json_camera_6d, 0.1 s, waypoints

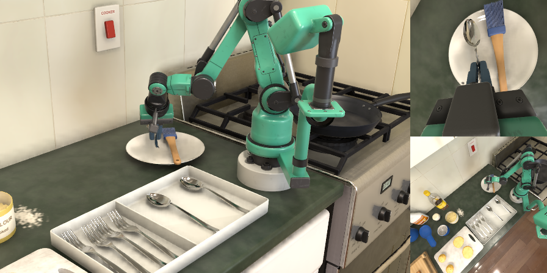R -124 -6 1332, -11 62 77, 98 -4 17, 5. Camera 591, 3 -92 -40
{"arm": {"position": [-0.124, -0.006, 1.332], "rotation": [-0.136, -0.781, 0.610, 0.985, -0.038, 0.171], "gripper": 0.005}}

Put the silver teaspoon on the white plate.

{"arm": {"position": [-0.125, 0.005, 1.341], "rotation": [-0.138, -0.783, 0.607, 0.984, -0.040, 0.172], "gripper": 0.000}}
